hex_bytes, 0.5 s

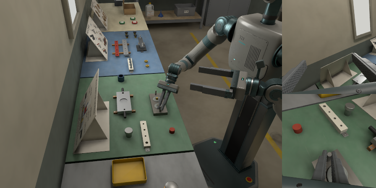R 126 929 1066, -35 72 -60, -87 0 50, 13. L 216 466 708, -91 7 41, 41 5 91, 128. Base. Camera 1829, 0 61 79, 100 0 0

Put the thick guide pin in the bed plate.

8028058057FF80A7FCFFF800800800800800800000800800800
